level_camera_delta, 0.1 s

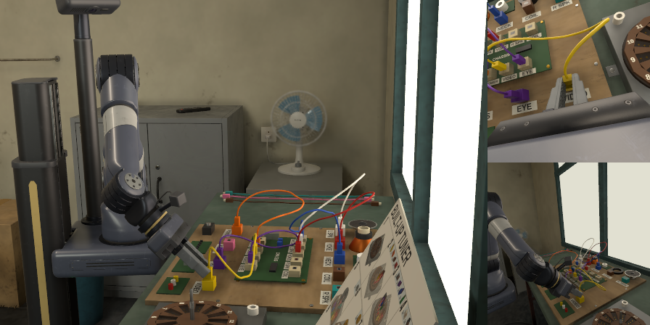R -90 483 1198, 71 70 -11, -15 0 -99, 15. Base. Camera 1317, 0 22 98, 100 2 0

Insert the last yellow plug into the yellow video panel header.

R500499501500500500515 B500500500
